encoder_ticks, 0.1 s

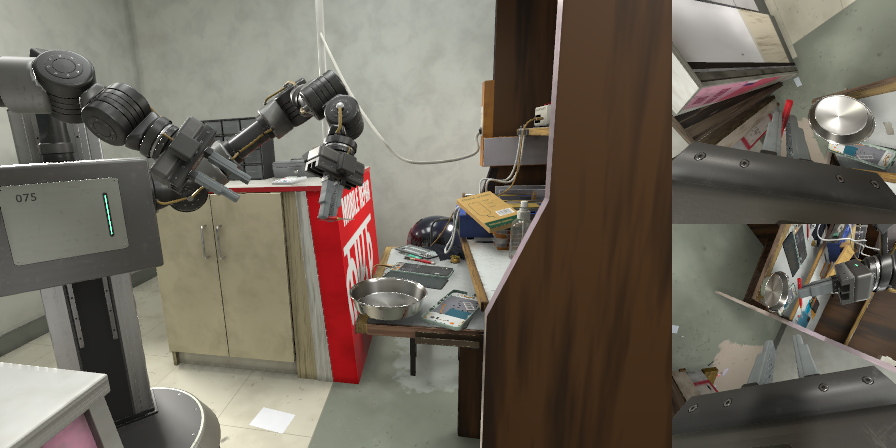R joints 125 -8 -98 82 -34 5 -163, 517 267 269, 32 74 -59, -18 66 73, 26. L joints -20 126 21 98 -46 44 140, 519 436 198, 29 -42 -86, 0 90 -44, 8. Torso joints 466. Camera 1148 75 337, -84 50 -21, 52 85 -5
3472,1953,932,2976,1661,2105,194,26,1824,3480,2291,3161,1527,2549,3642,8,466

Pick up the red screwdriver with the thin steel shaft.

3472,1937,910,2960,1722,2072,200,26,1834,3444,2350,3210,1592,2549,3633,0,466
